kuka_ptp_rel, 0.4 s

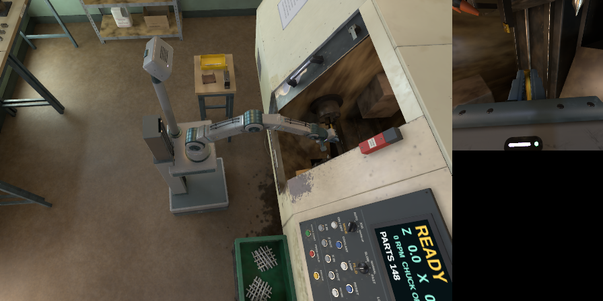R joints 10 49 4 67 4 10 -100, 878 -99 175, 81 -6 -58, -58 1 -81, 9. Torso joints 511. Base. Camera 127 -704 1545, 7 41 -91, 99 -13 1

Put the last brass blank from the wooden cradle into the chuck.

PTP_REL {A1 -0.36, A2 0.82, A3 -0.32, A4 -1.55, A5 -0.07, A6 0.70, A7 0.30}
GRIP(0.4)
